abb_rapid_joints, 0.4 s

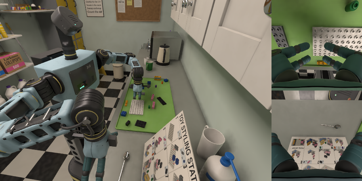R joints 100 67 -81 96 96 -108 -74, 466 -352 222, 0 0 -100, -25 97 0, 112, tips 19 -95 113, 19 94 113, -19 94 113, -19 -94 113. L joints 52 65 -62 130 -106 95 -13, 363 225 38, 0 1 -100, 28 -96 -1, 29, tips 19 23 111, 19 -22 110, -19 -22 111, -19 22 110. Torso joints 729. Base. Camera 646 -520 636, -31 77 -55, 93 37 0
T_ROB_R: MoveAbsJ [100.4,66.5,-80.7,96.4,96.4,-108.0,-73.5], vmax, fine, tool0;
T_ROB_R: g_MoveTo 111.7;
T_ROB_R: Set_thumb [18.6,-94.6,112.6];
T_ROB_R: Set_index [18.6,94.2,113.3];
T_ROB_R: Set_middle [-18.6,94.2,113.3];
T_ROB_R: Set_ring [-18.6,-94.2,113.3];
T_ROB_L: MoveAbsJ [52.2,65.4,-61.7,130.0,-105.7,94.6,-13.5], vmax, fine, tool0;
T_ROB_L: g_MoveTo 29.3;
T_ROB_L: Set_thumb [18.6,23.1,110.9];
T_ROB_L: Set_index [18.6,-22.4,110.4];
T_ROB_L: Set_middle [-18.6,-22.4,110.7];
T_ROB_L: Set_ring [-18.6,21.9,110.5];
Set_torso [728.8];
Set_base [0.0,0.0,0.0];

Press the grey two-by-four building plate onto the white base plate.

T_ROB_R: Set_index [18.6,94.5,113.1];
T_ROB_R: Set_middle [-18.6,94.5,113.1];
T_ROB_R: Set_ring [-18.6,-94.5,113.1];
T_ROB_L: MoveAbsJ [48.5,83.1,-59.0,129.9,-100.2,85.4,-27.8], vmax, fine, tool0;
T_ROB_L: g_MoveTo 36.8;
T_ROB_L: Set_thumb [18.6,26.3,111.6];
T_ROB_L: Set_index [18.6,-27.3,111.1];
T_ROB_L: Set_middle [-18.6,-27.2,111.3];
T_ROB_L: Set_ring [-18.6,26.7,111.1];
Set_base [-0.1,0.1,0.0];
